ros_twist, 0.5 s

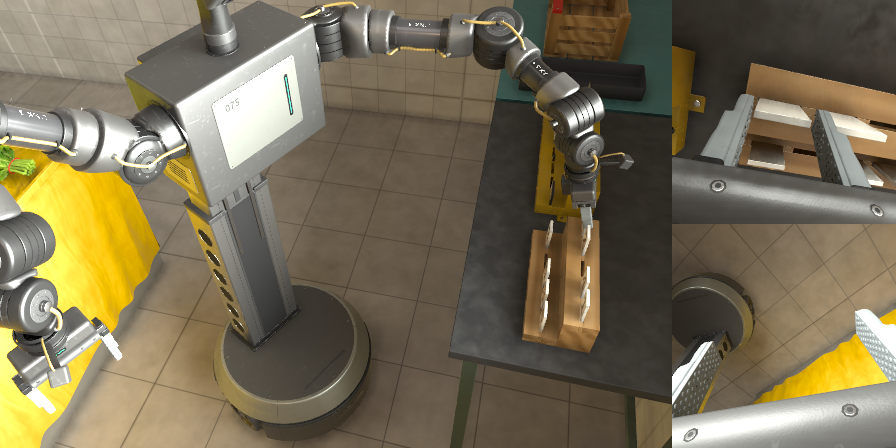R 319 -568 346, 0 0 -100, 0 -100 0, 110. L 694 434 143, 26 13 -96, 45 -89 0, 49. Base. Camera 965 -564 1154, -51 45 -74, 72 69 -8

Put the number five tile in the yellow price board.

right_twist: {linear: {x: 0.000, y: 0.000, z: 0.000}, angular: {x: 0.00, y: 0.00, z: 0.00}}
right_gripper: {position: 0.110}
left_twist: {linear: {x: 0.001, y: 0.001, z: -0.004}, angular: {x: 0.00, y: 0.00, z: 0.00}}
left_gripper: {position: 0.034}
cmd_vel: {linear: {x: 0.000, y: 0.000}, angular: {z: 0.000}}
